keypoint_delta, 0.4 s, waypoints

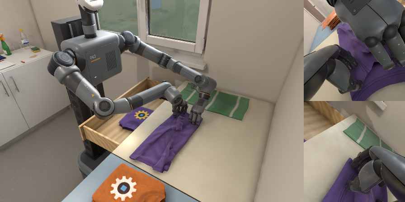R 144 754 952, 0 100 1, 55 -1 84, 38, tips 17 20 124, 26 74 125, 6 74 125, -15 74 121. L 238 756 895, 0 100 1, 54 0 84, 37, tips 17 -20 124, 26 -74 125, 6 -74 125, -15 -74 121. Base. Camera 911, -1 57 82, 100 2 0

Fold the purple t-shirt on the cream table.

R500502500503499504498499496t500501499i500500500m500500500r500500500 L500502501502500504497500496t500500500i500500500m500500500r500500500 B500500500
